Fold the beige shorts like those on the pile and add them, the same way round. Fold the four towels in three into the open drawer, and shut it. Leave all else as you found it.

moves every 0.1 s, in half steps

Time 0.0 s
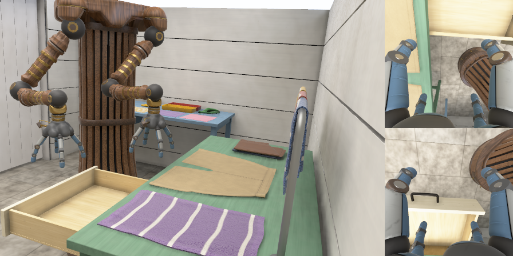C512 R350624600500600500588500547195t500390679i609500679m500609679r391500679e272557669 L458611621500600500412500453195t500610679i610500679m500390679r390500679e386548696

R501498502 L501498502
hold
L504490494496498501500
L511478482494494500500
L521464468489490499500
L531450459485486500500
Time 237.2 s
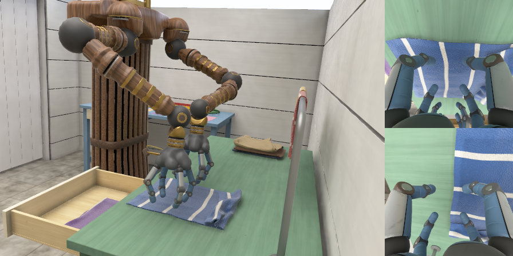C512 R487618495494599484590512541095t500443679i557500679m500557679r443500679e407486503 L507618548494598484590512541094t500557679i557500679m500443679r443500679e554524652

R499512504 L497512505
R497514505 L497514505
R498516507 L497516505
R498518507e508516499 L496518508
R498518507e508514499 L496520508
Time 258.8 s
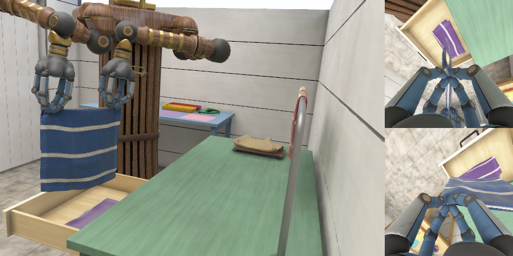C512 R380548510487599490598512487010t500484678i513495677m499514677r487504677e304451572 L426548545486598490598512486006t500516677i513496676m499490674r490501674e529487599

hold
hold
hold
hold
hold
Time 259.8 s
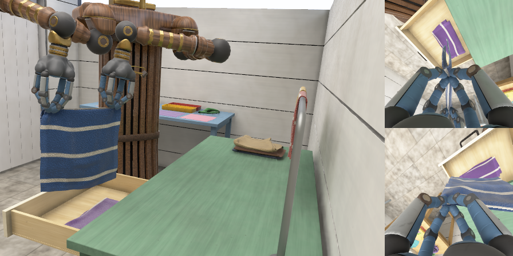C512 R380548510487599490598512487010t500484678i513495677m499514677r487504677e304451572 L426548545486598490598512486006t500516677i513496676m499490674r490501674e529487599

hold
hold
hold
hold
hold
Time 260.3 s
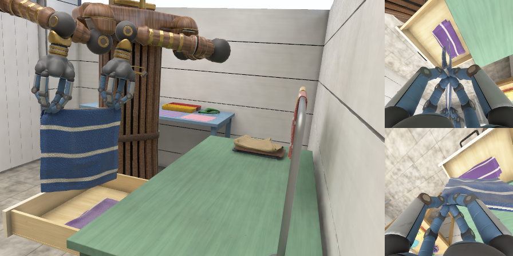C512 R380548510487599490598512487010t500484678i513495677m499514677r487504677e304451572 L426548545486598490598512486006t500516677i513496676m499490674r490501674e529487599

hold
hold
hold
hold
R501498504500498500500 L499498509500498500500
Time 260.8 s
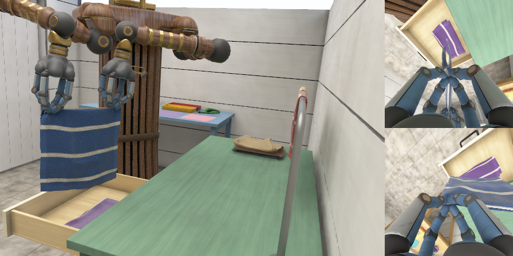C512 R380548510487599490598512487010t500484678i513495677m499514677r487504677e304451572 L426548545486598490598512486006t500516677i513496676m499490674r490501674e529487599

R502498506500496500500 L495498512500496500500
R500498506500494500500 L492498515500494500500
R500498506498492501500 L491500518500492500500
R502500506498490501500 L490500520500490500500r505499498
R502500506500490500500 L490502522500490500500t500494497
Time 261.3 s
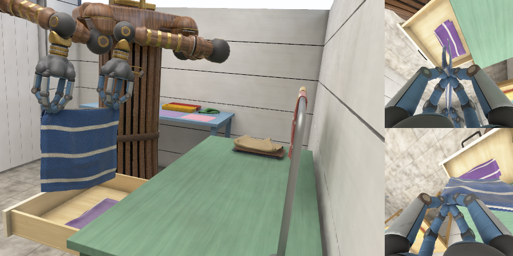C512 R380548511487598488599512493010t500484677i513495677m499514677r487504677e303452572 L423548548487598489599513492006t500515677i513496676m499490674r490501674e528488599

R502502508500490500500 L490504522500490500500
R504504507500490500500 L489504525500488500500
R504506507500488500500 L487506525500488500500m500505497
R502508508500488500500 L485508526500488500500e488502495
R502510508500488500500 L485510526500488500500e488498495
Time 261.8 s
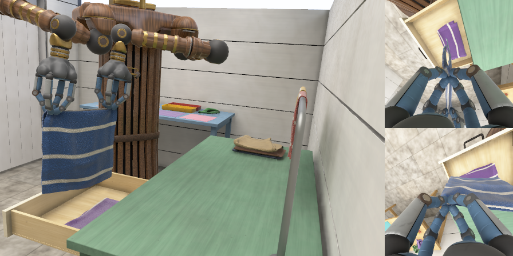C512 R381550512489599488599512503010t500484677i513496677m499514677r487503677e302454573 L420550554488598487599513503006t500515677i514496676m499490674r490502674e526488598

R503510510498486501500e503506495 L483510526500486500500
R503512510498486501500 L483514526500486500500
R505514509500486500500 L484518528500486500500
R505518509500486500500 L483520526500486500500
R506520511500488500500 L483518524500486500500r505498497
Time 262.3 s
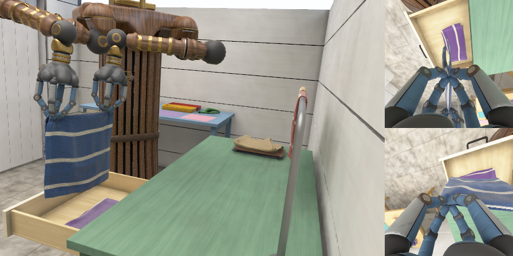C512 R382555514490599486598512516010t500485677i513496677m498514677r486503677e302456573 L415555560490598486598513516005t500515677i514496676m500490674r490502674e523490597

R506522511500488500500 L483520524500488500500
R506522511498486501500 L483524526500488500500t500493497i490504495
R506522511498486501500 L483526526500486500500
R504524511500488500500 L485524524500486500500
R506524511500488500500 L484524522500488500500t500493496m501506497r506498497
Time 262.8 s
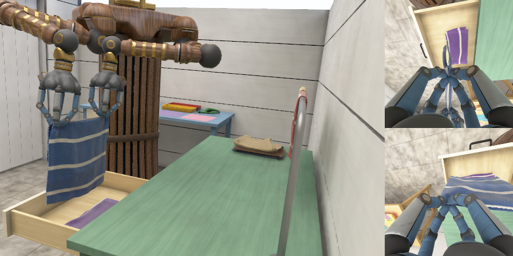C512 R383562516492599485595512528010t500485677i513496677m498514677r486503677e301461572 L410562566492598484595512528005t500515677i514496676m499490674r490502674e519494596

R505524509500488500500e502514493 L483526520500490500500i489504494
R505524509500490500500 L485526519500490500500
R505522509498490501500 L489524518500490500500
R506520511498490501500 L488520516500490500500
R503520510500492500500 L488518516500492500500m499506497r505498497
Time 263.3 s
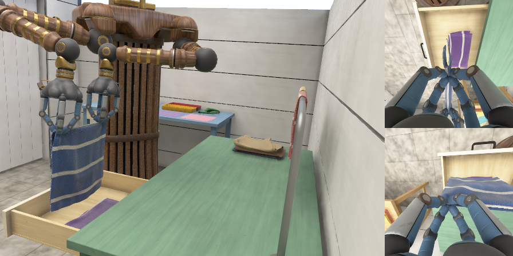C512 R385569518493598484592513537010t500485677i513497677m497514677r486503678e301464571 L406569570493598484592512537005t500515677i514496676m501490674r491502674e514498596

R502518508500494500500 L490518514500494500500e487508498
R502514506500494500500 L493516511500494500500e491508499
L498508507e496504499
R501500504
hold
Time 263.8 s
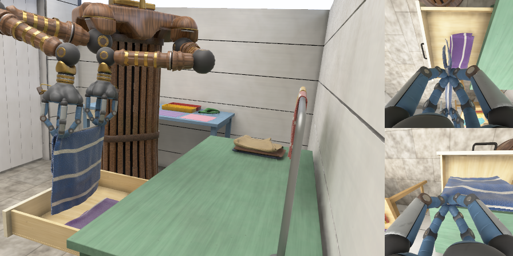C512 R385572518494599484590512541010t500485677i513497677m497514677r486503678e300467571 L405572572494598484590512541005t500515677i514496676m501490674r491502674e512500595

hold
R504512501 L503514503
R506528500 L506528500
R510534499 L510534499
R512528498498500501500 L514530498
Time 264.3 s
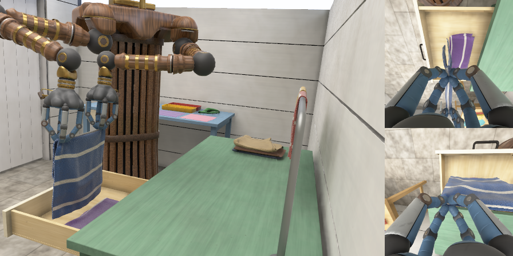C512 R386577518494599484590512541010t500485677i513497677m497514677r486503678e301471569 L406577571494599484590512541005t500515677i514496676m501490674r491502674e513503596

R515526500e515518481 L516526499
R518522498 L516524499
R522520495 L520522498
R525520492 L525520494e519506507
R527518493 L527518493e519506507
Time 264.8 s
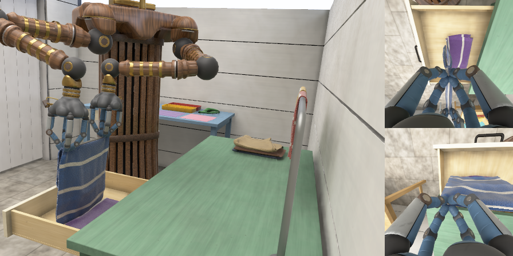C512 R391584516494598484590512541010t500485677i513497677m497514677r486503678e306476563 L411584569494598484590512541004t500515677i514496676m501491674r491502674e518506598

R527518493 L527518493e521508508
R527520493 L528520495e521508508
R525520494 L526520496
R523520495 L523522495
R523520495 L523522495
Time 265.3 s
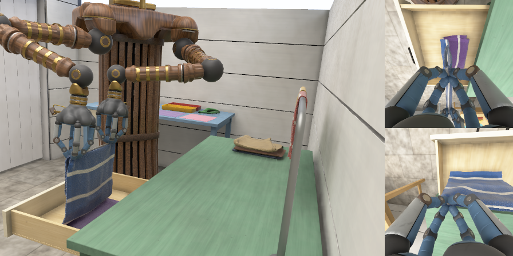C512 R398590514494598484590512541010t500485677i513497677m497514677r486503678e312481557 L417590567494599484590512541004t500515677i514496677m500491674r491502674e523509600

R523520495 L525522494
R523520495 L524520496
R523520495 L523520495
R523522495 L523522495
R523522495 L523522495
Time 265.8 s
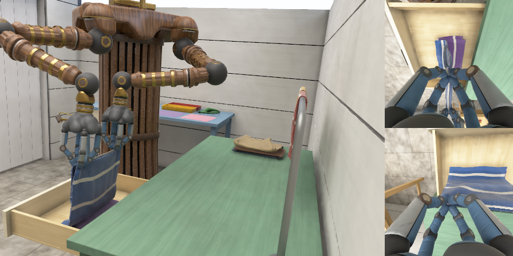C512 R405597511494598484590512541010t500485677i513497677m497514677r486503678e317487552 L424597565494598484590512541004t500515677i514496677m500491674r491502674e528512603

R523522495 L524522496
R523520495 L523522495e515506508
R523522495 L523522495e513504506
R522522495 L523522495
R522522495 L523524495
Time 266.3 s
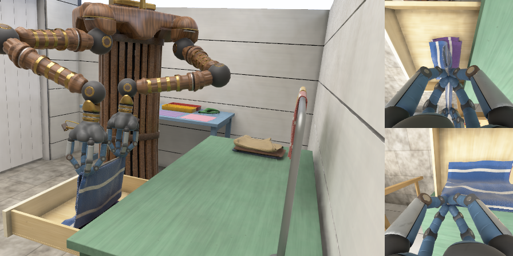C512 R411604509494598484590512541010t500485677i513497677m497514677r486503678e323493548 L431603562494599484590512541004t500515677i514496676m501491674r491502674e532514605

R523522495e525520486 L522524495
R523522495e527518485 L522524497
R522522495e529516484 L522524497
R520524496e525520488 L523524495
R521524493 L522522495
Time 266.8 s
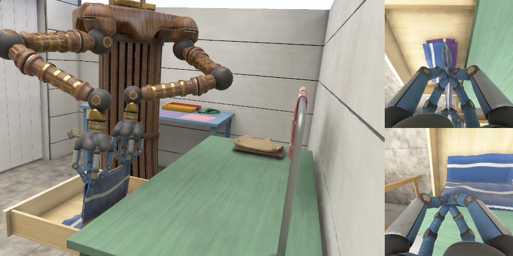C512 R417611507494598484590512541010t500485677i513497677m497514677r486503678e330498545 L437611560494599484590512541004t500515677i514496676m501491674r491502674e536518607

R522524495 L522522495
R522524495 L522524495
R522522495 L522526495
R520524496 L520526498
R520524496 L520524498
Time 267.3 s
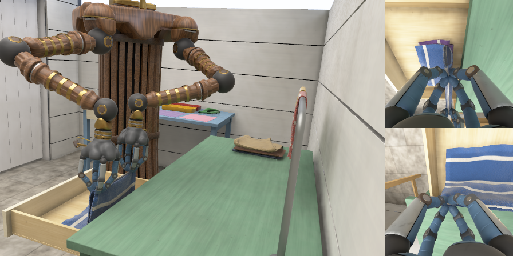C512 R423618505494598484590512541010t500485677i513497677m497514677r486503678e336504542 L442618558494599484590512541004t500515677i514496676m501491674r491502674e538521610

R520524496 L522524495e506506506
R520522496 L520524496
R512514498 L512514498
hold
hold
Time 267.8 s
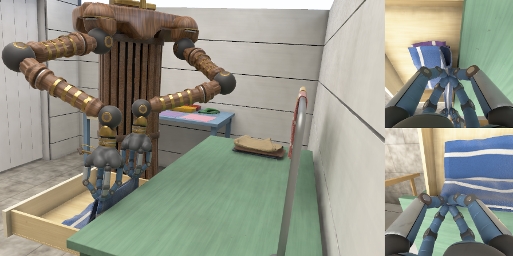C512 R426623503494598484590512541010t500485677i513497677m497514677r486503678e340508541 L446623557494599484590512541004t500515677i514496676m501491674r491502674e540523612

L499498504
hold
hold
hold
L501500502
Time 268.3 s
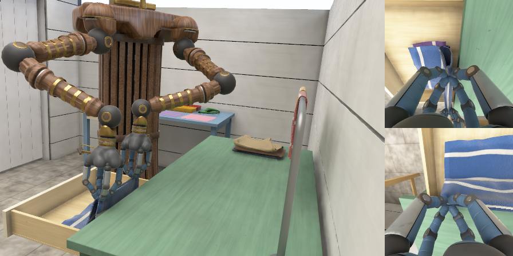C512 R426623503494598484590512541010t500485677i513497677m497514677r486503678e340508541 L446623557494598484590512541004t500515677i514496676m501491674r491502674e540523612

hold
hold
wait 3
R499498503 L499498503
R491502505499500498500 L492500507499500498500
R482504508498500494500 L482504510498500494500
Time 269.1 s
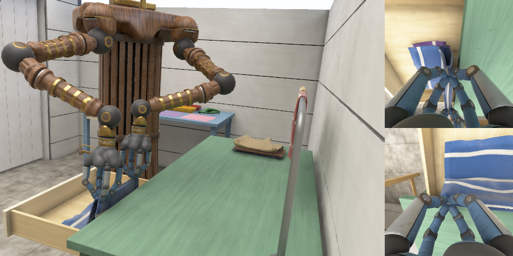C512 R425623504494598484590512541010t500485677i513497677m497514677r486503678e339508542 L445623557494598484590512541004t500515677i514496676m501491674r491502674e539523611

R476506510498500494500 L476508512498500492500
R478508511498500494500 L476508512496500495500
R480508511496500493500 L480508511496500495500
R480508511496500493500 L480510511498500492500
R480510511498498492500 L480512511498500492500
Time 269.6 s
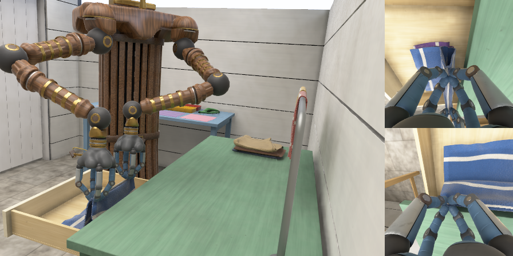C512 R420626506500598481591508541010t500485677i513497677m497514677r486503678e330510547 L440626559500598481591508541004t500515677i514496676m501491674r491502674e531525608

R478512509498500492500 L478512511498500492500
R480512509498500492500 L480512511498500492500e466502486
R482512510498500494500e478508516 L480512511496500493500e467502488
R480512511496500495500e480506517 L482512510496500493500e467506490
R482512510496500493500 L482512510498500494500e466508492
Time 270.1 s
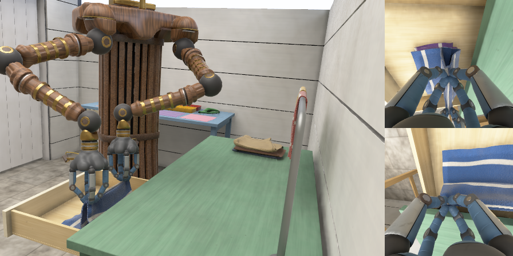C512 R414630508507598479591503541010t500485677i513497676m497514677r486503678e322512553 L434630561507597478591502540004t500515677i514496676m500491674r491502674e523526605

R482514510498500492500 L482514510498500494500e466508492
R484514509498500492500 L482516510498500492500
R482514508498500494500 L482516510498500492500
R483516507496500495500 L484516509498500492500
R484516509496500493500 L484516509496500495500
